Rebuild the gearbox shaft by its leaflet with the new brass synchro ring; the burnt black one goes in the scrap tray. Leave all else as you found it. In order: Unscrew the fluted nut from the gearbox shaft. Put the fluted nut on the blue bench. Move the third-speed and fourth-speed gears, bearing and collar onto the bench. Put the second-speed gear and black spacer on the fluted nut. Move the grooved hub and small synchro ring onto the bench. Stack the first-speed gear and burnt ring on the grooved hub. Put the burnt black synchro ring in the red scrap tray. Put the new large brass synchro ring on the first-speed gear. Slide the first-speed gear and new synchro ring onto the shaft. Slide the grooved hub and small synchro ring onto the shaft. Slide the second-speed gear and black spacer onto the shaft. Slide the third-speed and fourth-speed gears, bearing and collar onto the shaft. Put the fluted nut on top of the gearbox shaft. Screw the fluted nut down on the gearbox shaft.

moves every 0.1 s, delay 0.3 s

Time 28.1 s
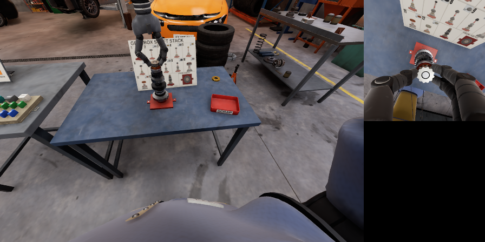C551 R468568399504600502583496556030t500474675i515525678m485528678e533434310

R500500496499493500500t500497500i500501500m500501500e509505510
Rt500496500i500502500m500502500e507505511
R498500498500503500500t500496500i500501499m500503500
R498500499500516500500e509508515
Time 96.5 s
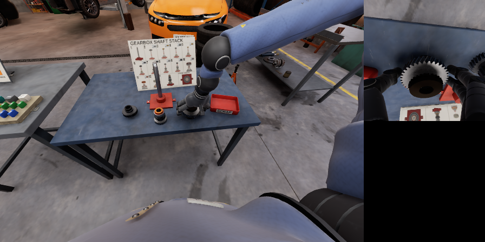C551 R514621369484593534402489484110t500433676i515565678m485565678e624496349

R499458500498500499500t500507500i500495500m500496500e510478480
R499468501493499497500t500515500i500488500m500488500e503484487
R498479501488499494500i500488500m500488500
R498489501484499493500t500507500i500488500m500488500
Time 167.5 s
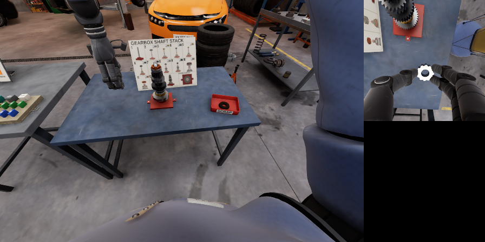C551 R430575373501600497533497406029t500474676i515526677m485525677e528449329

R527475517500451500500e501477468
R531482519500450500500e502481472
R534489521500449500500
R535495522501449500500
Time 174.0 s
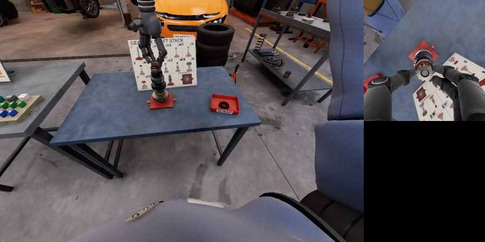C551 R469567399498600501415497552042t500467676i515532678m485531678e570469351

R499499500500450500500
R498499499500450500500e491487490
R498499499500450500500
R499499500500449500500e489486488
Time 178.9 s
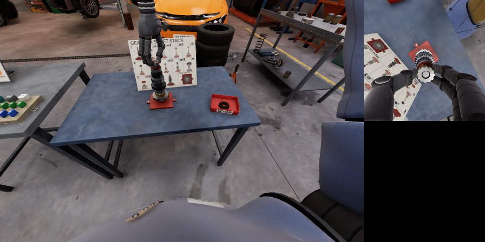C551 R469568399498600498434497425030t500475676i515527677m485527677e567462346

R498498497500549500500
R498498497499549500500e504514510
R498498497500549500500
R497498497500549500500
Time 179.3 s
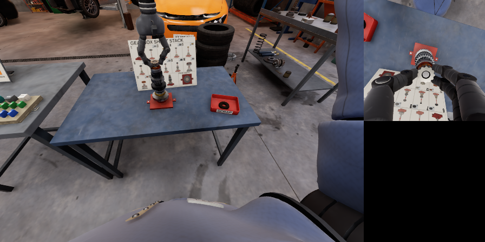C551 R469568399497600500401497488030t500475676i515527677m485527677e570468351

R497498497500549500500e501513509
R497498498500541500500t500512496i500491498m500491498e499504503
R498498498500527500500t500499500i500499500m500499500e497494496
R498498498500515500500t500499500i500501500m500501500
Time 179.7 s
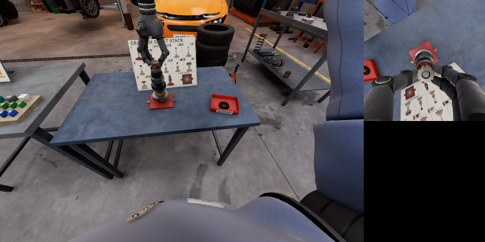C551 R469568398498600502417497556030t500475676i515527677m485527677e571473354

R498498499500508500500t500498500i500503500m500503500
R499499499500502500500t500497500i500504500m500503500
R500499499500496500500i500503500
R500499499500484500500i500501500m500500499
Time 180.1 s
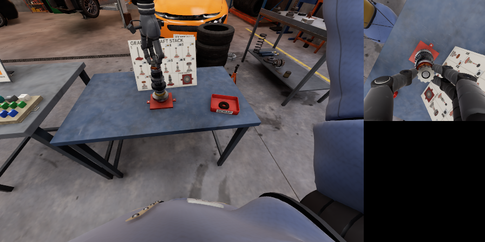C551 R469568398499600502443497582034t500472676i515528678m485529678e570471353

R500499500500466500500t500497500m500501500
R500499500500454500500t500497500i500501500
R499498500500451500500t500497500e498491494
R499498500500450500500
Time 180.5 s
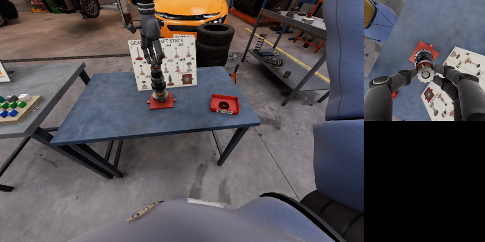C551 R469568398498600502431497573039t500470676i515531678m485531677e571471352

R499499500500450500500e495489492
R499499501500450501500
R499498500500450500500e492487490
R499499500501450500500
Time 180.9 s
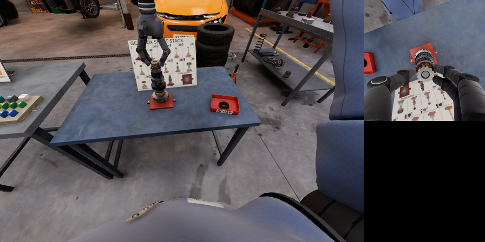C551 R469568399497600500400497509043t500466676i515532678m485532678e569466349

R498498500501450500500e487485488
R498499500500449500500
R497498500500448500500e484485487
R497499499500447500500
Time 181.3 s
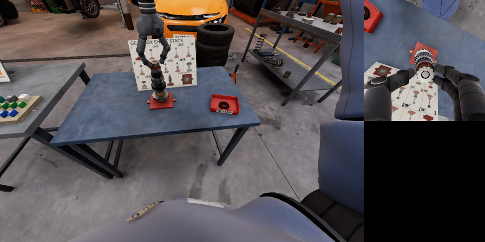C551 R469568399498600498420497440043t500466676i515532678m485532678e565460344

R498498499500448500500e483484485
R498499499500448500500
R498499498500447501500e482484483
R497499498501446501500
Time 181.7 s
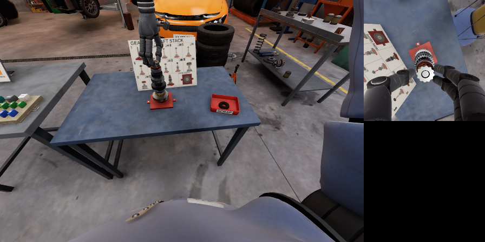C551 R468568400500600497483497401043t500466676i515532678m485532678e558453338

R498498498501446500500
R498498498500446500500
R498499498500445500500e482486481
R499499498500445501500
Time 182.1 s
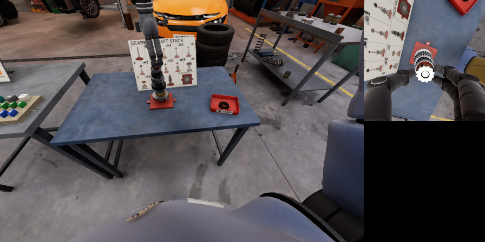C551 R468568399502600498557497418043t500466676i515532678m485532678e550445330

R499498497500445501500
R499499497500446501500e483488480
R499499497500446500500
R500498497501445500500
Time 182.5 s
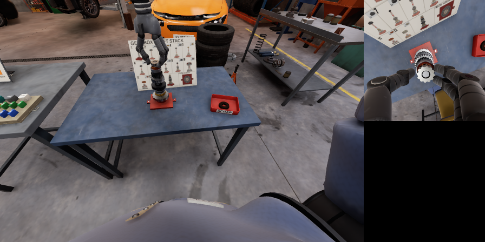C551 R468568399503600499599497484043t500466676i515532678m485532678e543439321

R500498497500446501500t500507500i500493500m500493500
R501499498500448501500t500501500i500499500m500499500e492495489
R501499499500456500500t500508498i500494499m500494499e497498496
R499499498500475500500t500515495i500488497m500489497
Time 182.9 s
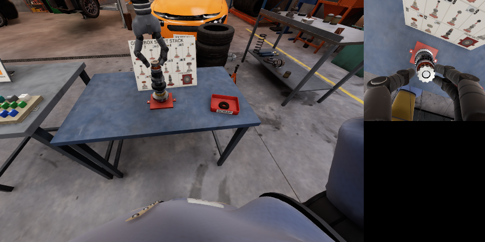C551 R468568399503600502580496560043t500467676i515532678m485532678e536434312

R499499499500491500500t500522492i500482495m500483495
Rt500518493i500484495m500484495
Rt500521492i500481494m500481494
R498499499500507500500
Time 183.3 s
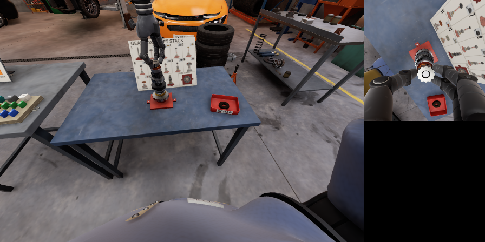C551 R468568398501600503540497591031t500474675i515528677m485527677e535433310

R498499499500527500500
R498499499500545500500
R498499500500554500500
R498499500500555500500
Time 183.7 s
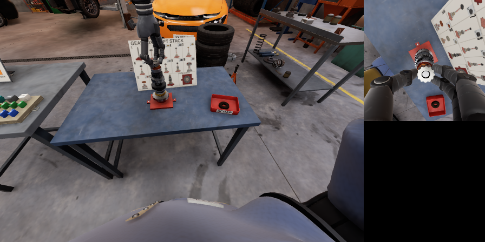C551 R468568399501600503547497588030t500474675i515527677m485526677e536434312

R498499500500555500500
R498499500500555500500
R498498500500554499500e511515521
R499499500500554499500
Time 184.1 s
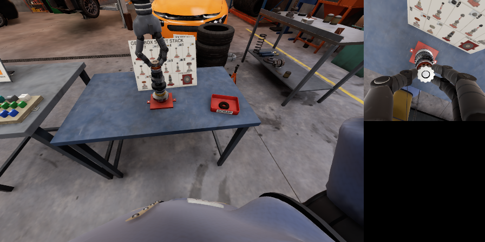C551 R468568399502600501595497531030t500474675i515527677m485526677e544439321

R499499500500554499500
R500498500500554500500e515518522
R500499500500555500500
R500498499500555500500
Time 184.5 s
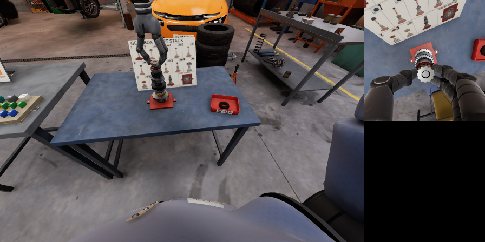C551 R468568399503600499589497454030t500474675i515526677m485526677e550445329

R500498499500554500500e514519521
R500499499500554499500
R500498498499553499500
R501498498499552500500e514519517
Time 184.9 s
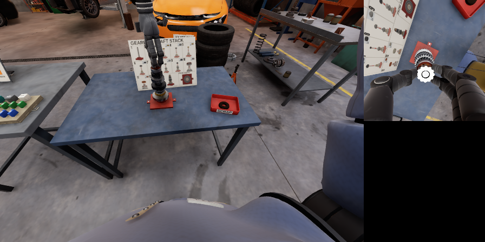C551 R468568400500600498529498404030t500474675i515526677m485526677e558452337

R501499498500551500500
R500498497500551500500
R500498497499551500500e511518514
R500498497499550500500
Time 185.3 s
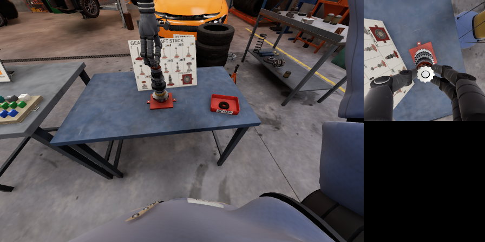C551 R469568399499600498454497411030t500474675i515526677m485526677e564459344

R499498497500550500500
R499498497500549500500e506515511
R499498497499549500500
R498498497499549500500e503513510
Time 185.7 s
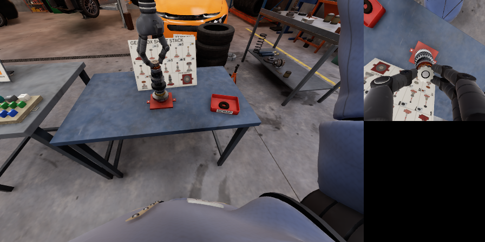C551 R469568399497600499406497465030t500474675i515526677m485526677e570466349

R498498497500550500500
R498498497500550500500
R498498497500545500500t500514495i500489496m500488496e499509506
R498498497500531500500t500503499i500497499m500497499e496496498
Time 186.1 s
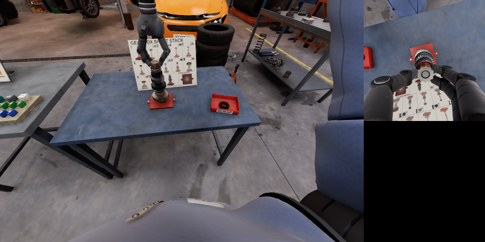C551 R469568399497600501407497536030t500474675i515526677m485526677e571472353

R498498497500517500500t500499500i500501500m500501500e495491494
R498498498500509500500t500498500i500502500m500502500
Rt500497500i500503500m500502500e500507504
R499499499500498500500t500497500m500501500
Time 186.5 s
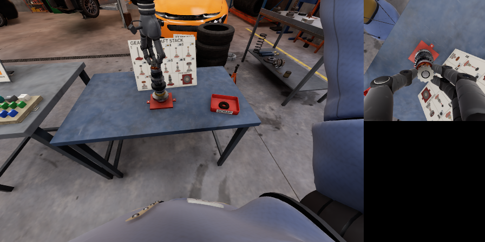C551 R469568398498600502439497579032t500473675i515527678m485527678e571471352

R500500500500488500500
R500499500500471500500
R500499500500457500500t500499500i500501500m500502500e499492495
R500499500500451500500t500498501i500502500
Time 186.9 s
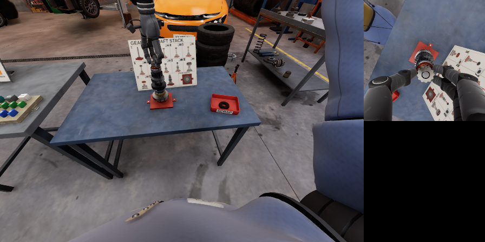C551 R469568398498600502441497581038t500470675i515530678m485530678e571472353

R500499500500450500500t500498501
R499499500500450500500t500498501m500501500e495489492
R499499500500450500500
R499498500501450500500e491486490
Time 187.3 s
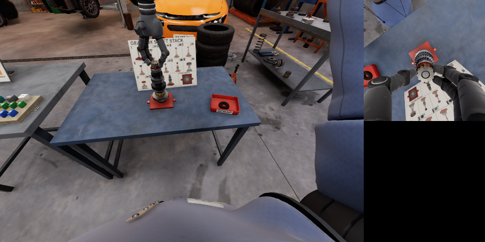C551 R469568399497600501405497532041t500468676i515532678m485532678e570468351

R498499500500450500500t500499500
R498498500500450500500e488486489
R498499500500449500500
R498499500500448500500e486485487
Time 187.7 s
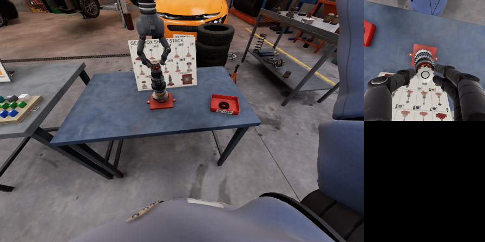C551 R469568399498600499408497461043t500467676i515532678m485532678e566462346

R498499499500448500500
R498498500501448501500e484484485
R498499499501447501500
R498499498500446500500
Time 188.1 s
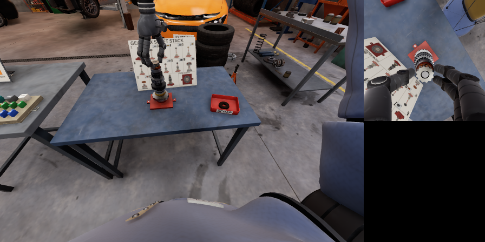C551 R469568400499600497460497409044t500466676i515532678m485532678e560455340

R497499498500445500500e479484483
R497499498500445500500
R498498498501445500500
R499499498501445501500
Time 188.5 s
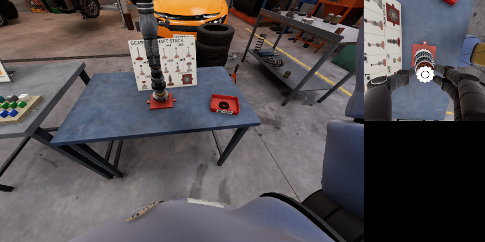C551 R468568400502600497536497407044t500466676i515532678m485532678e553448333

R499499498500445501500e482487480
R499499497500445500500
R499499497500446500500
R499498497500446501500
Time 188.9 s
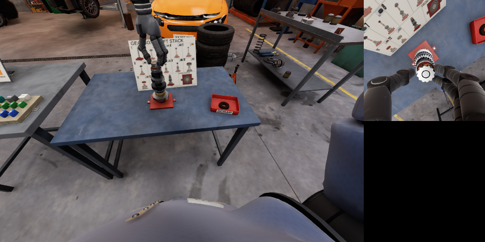C551 R468569399503600499592497461044t500466676i515532678m485532678e545441324

R500499498500445501500
R501499498500446500500t500506500i500495500m500494500
R500499498500448500500t500505500i500497500m500497500
R500498498500453501500t500508498i500494499m500494499e494496492
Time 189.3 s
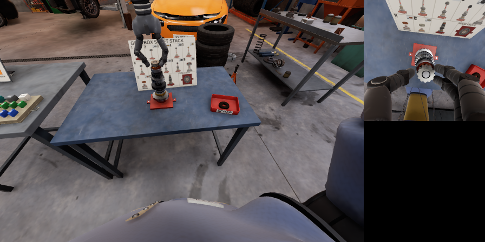C551 R468568399503600501592497539044t500466676i515532678m485532678e538436315

R500499498500470501500t500505500i500496500m500500501
Ri500501500m500499500
Rt500506499i500495499m500494499
Rt500515494i500487496m500486495
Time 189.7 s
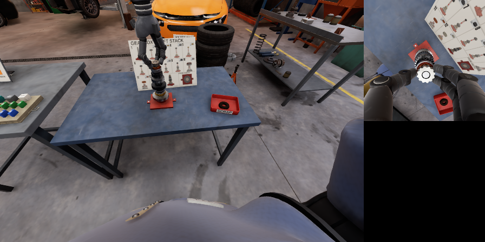C551 R468568399501600503544497590034t500472676i515529678m485529678e535433310

R499499499500504500500t500523490i500480494m500480493
R498498499500522500500t500522491i500482494
R498498500501542499500t500523491i500481494m500480494
R498498500500553499500
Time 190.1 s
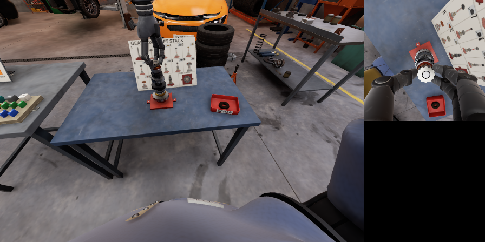C551 R468569398501600503541497591031t500475676i515528677m485528678e535433310

R498498500500555500500
R498498500500554500500
R499498500500554499500
R499498500500554499500
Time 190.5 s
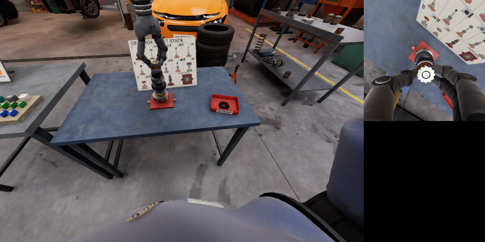C551 R468569399502600501585497552030t500475676i515527677m485527678e541437317

R499498500500554500500
R500498500500554500500
R500498500500555499500e512517521
R500498499500555499500
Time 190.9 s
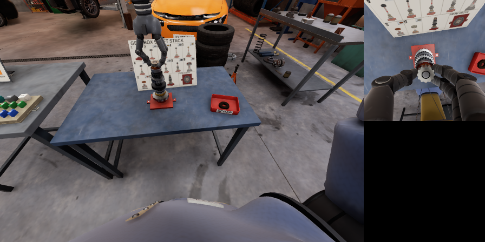C551 R468569399503600499597497476030t500475676i515527677m485527678e549443327

R500498499500554499500
R500498499500554500500e514519521
R500498499500554500500
R500498498499553500500
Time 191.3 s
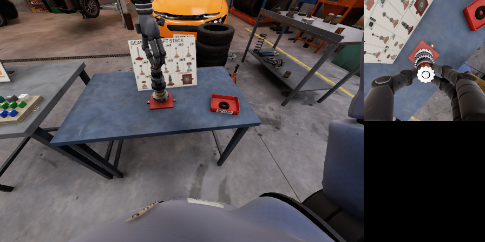C551 R468569400501600498551498414030t500474676i515526677m485526678e556450335

R500498498499552500500e512519517
R500498497499552499500
R500498497500552499500
R500498497500551500500e511518515
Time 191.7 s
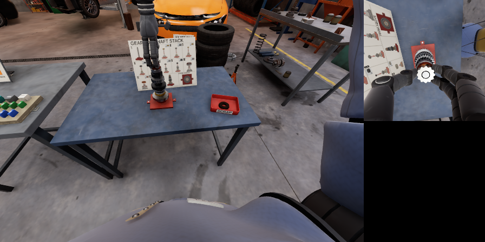C551 R469569400499600497475497403030t500474676i515527677m485526678e563458343

R500498497500550500500
R499498497499549500500
R499498497499549500500e506516511
R499498497500549500500
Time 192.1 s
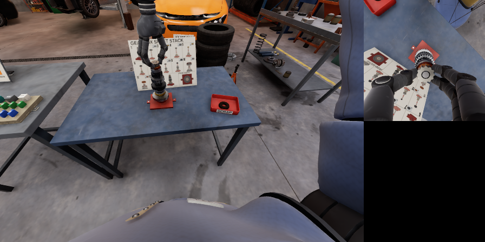C551 R469569399498600499416498446030t500474676i515526677m485526678e568465348

R498498497500550500500e504513509
R498498497500550500500
R498498497500549500500
R498498497500546500500t500518493i500487496m500486495e500511507
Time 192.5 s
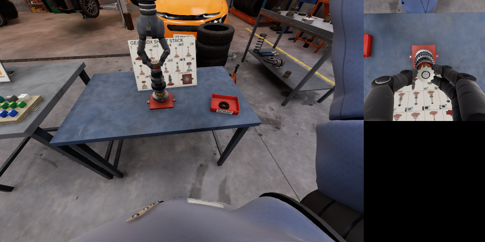C551 R469569399497600501401497515030t500474676i515526677m485526678e571470352

R498498498500534500500t500506498i500495499m500495499e498499500
R498498498500520500500t500499500i500501500m500501500e496491495
R498498498500511500500t500498500i500502500m500502500
Rt500497500i500503500m500503500e501506503
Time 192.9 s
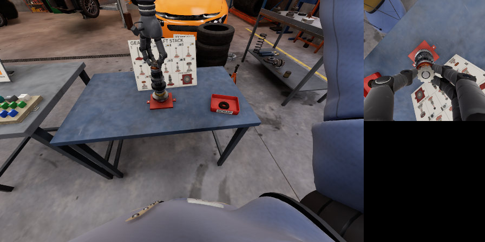C551 R469569398498600502433497574030t500474676i515527678m485527678e571473354

R499499499500499500500t500496500i500504500m500503500
R500499500500492500500t500495500m500503499
R500498500500475500500i500502500
R500499499500459500500m500501500
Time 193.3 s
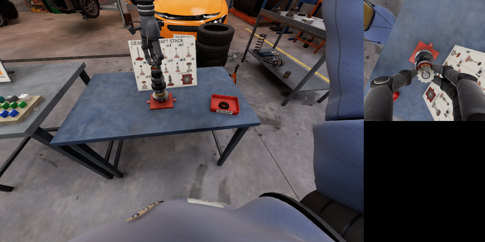C551 R469569398498600502443497582037t500471676i515530678m485530678e571472354

R500499500500451500500e499491494
R499499500500450500500
R499498500500449500500e495488491
R499499500500449500500
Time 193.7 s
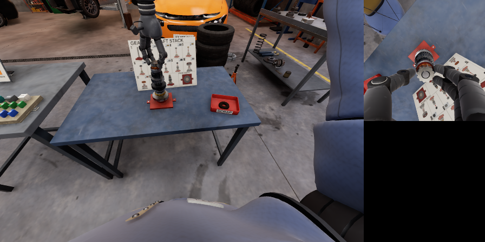C551 R469569398498600501415497552044t500467676i515532678m485533678e571470352

R499498501500450500500e492487490
R498499500500450500500
R498499500500450500500e489486490
R498499500500449500500
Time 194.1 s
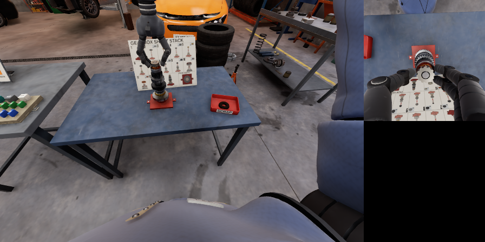C551 R469569399497600499402497481044t500466676i515532678m485533678e568464347

R498499500500449500500e486485487
R498499499500448501500
R498498499501448501500
R498499499501447500500e481483484
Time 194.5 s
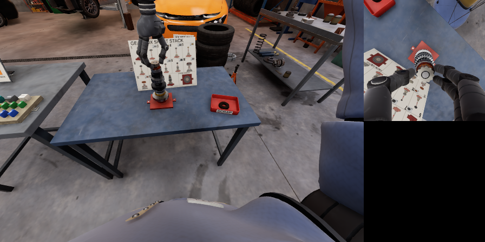C551 R469569399499600497441497420044t500466676i515532678m485533678e562458342

R498499499501447500500
R497498498500447500500
R498498498500447500500e481485482
R498499498500447500500
